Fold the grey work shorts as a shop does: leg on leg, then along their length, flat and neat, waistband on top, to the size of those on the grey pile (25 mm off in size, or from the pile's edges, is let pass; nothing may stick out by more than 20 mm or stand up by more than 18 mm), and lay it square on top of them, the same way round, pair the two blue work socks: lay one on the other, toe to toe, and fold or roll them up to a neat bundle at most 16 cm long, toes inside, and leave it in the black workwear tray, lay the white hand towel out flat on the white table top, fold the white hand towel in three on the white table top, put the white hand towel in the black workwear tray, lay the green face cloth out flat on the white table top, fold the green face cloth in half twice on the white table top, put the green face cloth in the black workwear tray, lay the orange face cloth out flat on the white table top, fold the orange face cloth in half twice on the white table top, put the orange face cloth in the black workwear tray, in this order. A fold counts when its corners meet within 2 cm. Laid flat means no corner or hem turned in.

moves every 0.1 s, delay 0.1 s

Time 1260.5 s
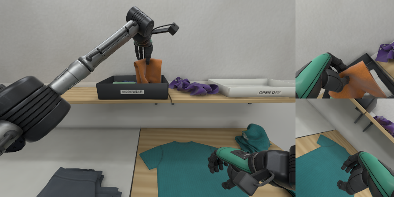C519 R551586322496599517477483596030t515524625i521569625m504569626r487570621l472572609e624548234 L497503399501586551498551414005t515459622i522438626m504439626r487445623l472444609e443520304 E508512

hold
hold
hold
hold
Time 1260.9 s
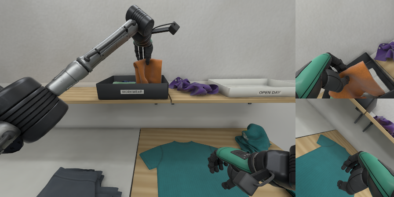C519 R551586322496599517477483596030t515524625i521569625m504569626r487570621l472572609e624548234 L497503397501586550498550414005t515459622i522438626m504439626r487445623l472444609e441521304 E508512

hold
hold
hold
hold
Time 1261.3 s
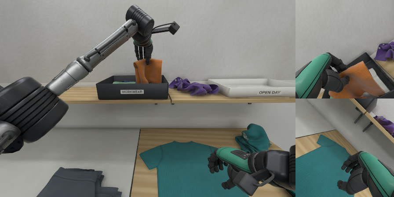C519 R551586322496599517477483596030t515524625i521569625m504569626r487570621l472572609e624548234 L497503397501587550498550414005t515459622i522438626m504439626r487445623l472444609e441521304 E508512

hold
hold
hold
L500503500
